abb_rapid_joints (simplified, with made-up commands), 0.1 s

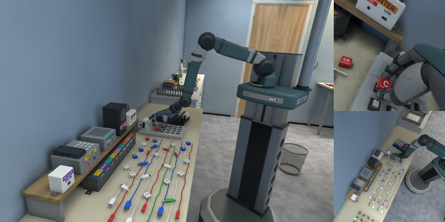R joints 52 64 107 -40 14, 428 -436 852, 25 -8 -97, 44 -88 19, 19, tips 14 29 125, 23 62 126, 6 64 125. Torso joints 776. Base. Camera 1252 452 1373, -67 -67 -32, -71 70 5
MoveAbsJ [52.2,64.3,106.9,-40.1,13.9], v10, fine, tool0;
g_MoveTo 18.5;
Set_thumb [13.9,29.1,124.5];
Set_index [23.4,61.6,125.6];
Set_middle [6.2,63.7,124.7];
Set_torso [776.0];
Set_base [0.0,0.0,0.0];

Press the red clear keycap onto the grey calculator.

MoveAbsJ [52.1,64.4,106.7,-40.1,13.9], v10, fine, tool0;
g_MoveTo 4.1;
Set_thumb [15.8,40.2,121.6];
Set_index [22.2,53.9,123.2];
Set_middle [6.2,60.9,123.5];
Set_base [0.1,0.0,0.0];
